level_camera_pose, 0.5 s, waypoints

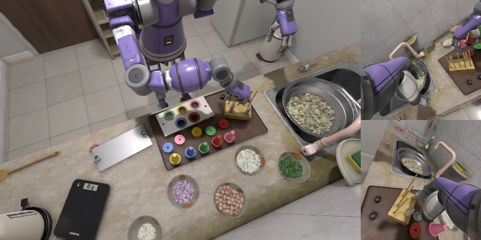R 235 706 444, 0 100 0, 98 0 -20, 35, tips 15 22 125, 24 72 125, 6 71 125, -10 40 66. L 404 588 649, 0 100 0, -40 0 92, 60, tips 15 -9 124, 24 -85 126, 6 -85 125, -10 -40 66. Base. Camera 855, -2 90 44, 100 2 0
R559676361500600500598500480035t500500500i500500500m500500500r500500500 L601647412500600500460500592060t500500500i500500500m500500500r500500500 B500500500

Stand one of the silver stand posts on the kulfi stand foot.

R559683361500600500598500480035 Li500501500m501500500
